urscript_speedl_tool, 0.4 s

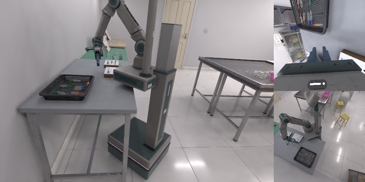R -291 330 1172, 18 69 -70, -12 72 68, 22. Base. Camera 465, 3 43 90, 100 -8 0

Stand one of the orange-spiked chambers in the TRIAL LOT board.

speedl(in_tool([0.069, -0.044, 0.073, -0.22, 0.00, -1.30]), a=5)
rq_move(205)
set_base([0.000, 0.000, 0.000])
